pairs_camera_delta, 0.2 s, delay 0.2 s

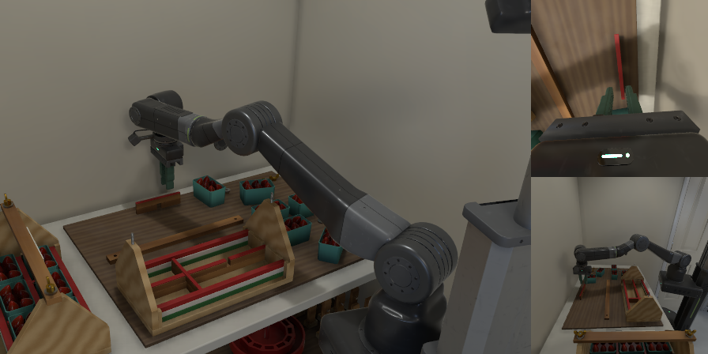R -273 15 1592, -5 89 45, -54 -40 73, 22. Base. Camera 834, 5 -89 -45

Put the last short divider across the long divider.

position x=-2 y=+1 z=+6 rotation rx=+0.0 ry=-0.8 rz=-0.5
